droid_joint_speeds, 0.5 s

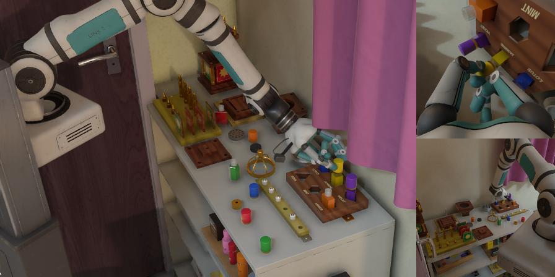R joints 33 60 91 68 -35 -142, 576 -497 86, 19 -77 -61, 88 42 -25, 20, tips 0 -14 145, -21 7 87, -9 -14 111, -12 19 150, -39 -13 146. Torso joints 766. Base. Camera -594 -1286 1115, 57 61 -55, 69 -72 -8

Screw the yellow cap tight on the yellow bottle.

[-0.15, 0.29, -0.67, 1.23, -0.56, -0.55, 0.97, 0.000, 0.000, 0.000, 0.000, 0.000, 0.000, 0.000, 0.000, 0.000, 0.000, 0.000, 0.000, 0.000, 0.000, 0.000, 0.000, 0.000, 0.000, 0.000]
